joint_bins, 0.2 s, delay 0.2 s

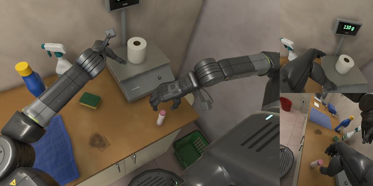R joints 103 61 -88 137 -91 59 -160, 332 -116 155, -1 0 -100, 51 86 0, 50, tips 15 15 124, 21 79 125, 4 80 125, -12 80 122, -28 82 109. L joints 99 27 -84 92 59 -51 102, 605 -39 248, 15 -70 -69, -98 -18 -3, 96, tips 15 16 121, 21 -106 124, 4 -110 123, -13 -111 120, -28 -108 100. Torso joints 259. Camera 112 154 738, 46 -31 -83, -50 -86 5

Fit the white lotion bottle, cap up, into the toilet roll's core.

128 128 128 128 128 128 128 132 128 128 128 128 128 128 128 128 128 128 128 128 128 128 128 128 129 128 129 128 128 128 255 128 128 128 128 128 128 128 128 128 128 128 128 128 128 128 128
